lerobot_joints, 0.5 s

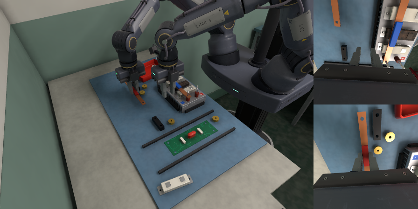R joints 3 53 20 70 -39 68 -62, 586 -156 50, -1 0 -100, -100 2 1, 15. L joints -24 48 7 80 -25 64 -49, 503 -10 96, 1 0 -100, -100 2 -1, 26. Torso joints 454. Base. Camera 804 458 551, -34 -65 -68, -85 52 -6
{"right_j1.pos": 3.4, "right_j2.pos": 52.5, "right_j3.pos": 19.8, "right_j4.pos": 70.3, "right_j5.pos": -38.6, "right_j6.pos": 68.4, "right_j7.pos": -61.5, "right_grip.pos": 14, "left_j1.pos": -24.4, "left_j2.pos": 48.0, "left_j3.pos": 6.5, "left_j4.pos": 79.8, "left_j5.pos": -25.1, "left_j6.pos": 64.3, "left_j7.pos": -48.8, "left_grip.pos": 23, "t1.pos": 453.8, "forward.pos": 0.0, "left.pos": 0.0, "turn_left.pos": 0.0}

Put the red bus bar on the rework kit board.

{"right_j1.pos": 3.7, "right_j2.pos": 54.4, "right_j3.pos": 19.2, "right_j4.pos": 68.9, "right_j5.pos": -39.2, "right_j6.pos": 67.2, "right_j7.pos": -62.0, "right_grip.pos": 0, "left_j1.pos": -32.1, "left_j2.pos": 44.5, "left_j3.pos": 7.9, "left_j4.pos": 88.4, "left_j5.pos": -24.1, "left_j6.pos": 62.3, "left_j7.pos": -38.9, "left_grip.pos": 23, "t1.pos": 453.8, "forward.pos": 0.1, "left.pos": -0.1, "turn_left.pos": 0.0}
